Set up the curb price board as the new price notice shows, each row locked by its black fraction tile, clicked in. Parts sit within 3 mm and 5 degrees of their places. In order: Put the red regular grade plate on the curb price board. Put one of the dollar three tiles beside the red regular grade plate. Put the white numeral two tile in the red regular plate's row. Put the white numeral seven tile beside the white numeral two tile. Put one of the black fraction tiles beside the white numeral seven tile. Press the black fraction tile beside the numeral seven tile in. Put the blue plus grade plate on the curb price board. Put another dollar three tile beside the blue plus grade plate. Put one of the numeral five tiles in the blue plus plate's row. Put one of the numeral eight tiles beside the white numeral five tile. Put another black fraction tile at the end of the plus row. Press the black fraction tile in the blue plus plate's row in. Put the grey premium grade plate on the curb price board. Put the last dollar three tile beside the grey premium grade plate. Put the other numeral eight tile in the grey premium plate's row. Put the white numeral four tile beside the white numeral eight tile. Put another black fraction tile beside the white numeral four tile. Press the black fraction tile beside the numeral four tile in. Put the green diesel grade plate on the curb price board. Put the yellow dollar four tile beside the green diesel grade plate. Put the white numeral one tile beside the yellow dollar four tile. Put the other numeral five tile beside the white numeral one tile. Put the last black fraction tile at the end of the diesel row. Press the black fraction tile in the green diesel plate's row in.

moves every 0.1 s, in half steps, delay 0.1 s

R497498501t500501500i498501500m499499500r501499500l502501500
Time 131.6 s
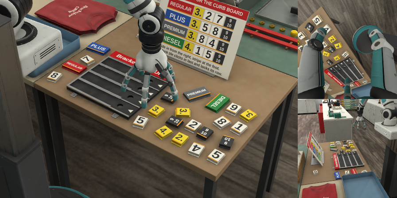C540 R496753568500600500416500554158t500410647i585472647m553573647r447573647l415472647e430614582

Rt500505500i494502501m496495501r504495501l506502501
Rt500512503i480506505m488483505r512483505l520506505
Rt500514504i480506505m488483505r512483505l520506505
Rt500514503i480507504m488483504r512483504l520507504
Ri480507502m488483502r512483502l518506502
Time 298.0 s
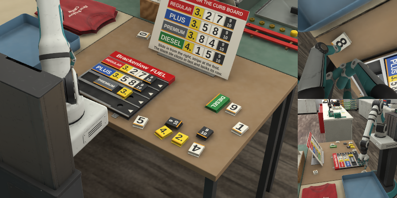C540 R398812675500600500591500459055t500459647i480507593m519527647r481526647l513504621e413672609

R478518509
R493512501
hold
R501500498
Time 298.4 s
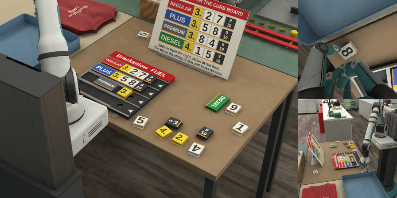C540 R395815677499600500592501460055t500459647i480507593m519527647r481526647l513504621e411675612

hold
hold
R501508498
R501520498
R501526498
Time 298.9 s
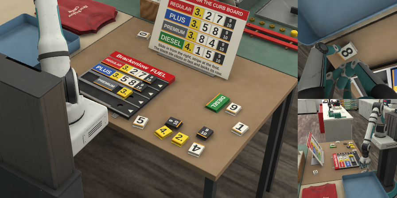C540 R395816677499600500592501460055t500459647i480507593m519527647r481526647l513504621e411676613

R501524498
R501516498
R501510498
hold
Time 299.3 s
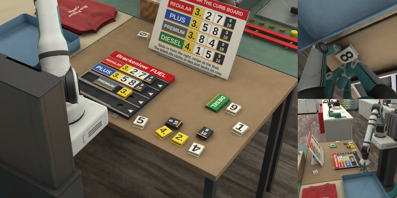C540 R395821677499600500592501460055t500459647i480507593m519527647r481526647l513504621e410678616

hold
Rm501500500
Rm502500499
Rt500511500r502497500
Rt500518500m498497500
Rr502497500
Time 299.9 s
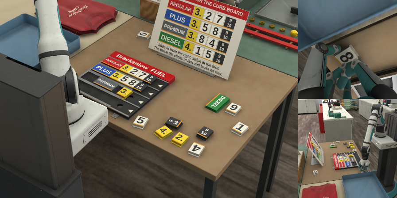C540 R395822677499600500592501460050t500465647i480507593m520526646r482525647l513504621e410679616

Rt500509499
Rt500512497m496495500r503495499
Rt500515494m495491498r504492498
Rt500517492m493488497r505490497
R500500496t500519489m492486495r506487495
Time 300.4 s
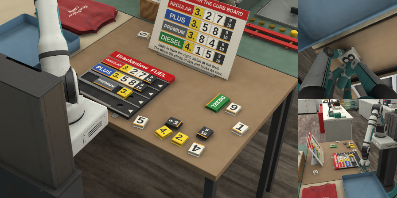C540 R395821677499600501592501460045t500473649i480507593m518526648r482526648l513504621e410678615

Rt500519488m492484493r506485493
R500500496502500501500t500519488m492483493r506483493
hold
R501500498500500500500
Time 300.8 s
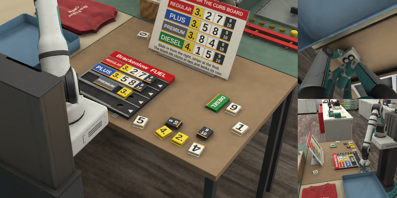C540 R395821677499600501592502460043t500473647i480507593m517526648r483525648l513504621e410678615

hold
hold
R499480497
R502460496
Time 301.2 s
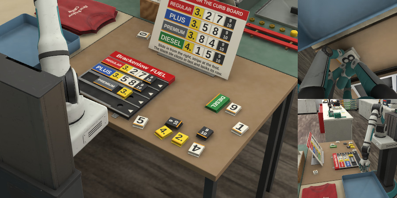C540 R395821677499600501591501460043t500473646i480507593m517526648r482525648l513504621e410677614

R511446492
R523442487500502500500
R552454473501504498500
R582472459501506498500
